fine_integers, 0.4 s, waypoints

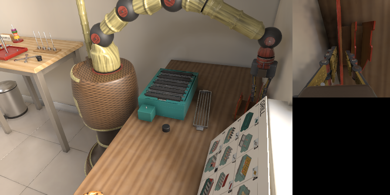R 601 -576 881, 4 -4 -100, -61 79 -5, 21. Base. Camera -136 -1169 1458, 27 79 -55, 93 -36 -6
60094,-57570,88070,-10103,29513,-730,2124,0,0,0

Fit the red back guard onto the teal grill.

60148,-57553,87980,-10108,29529,-691,18,5,-13,0
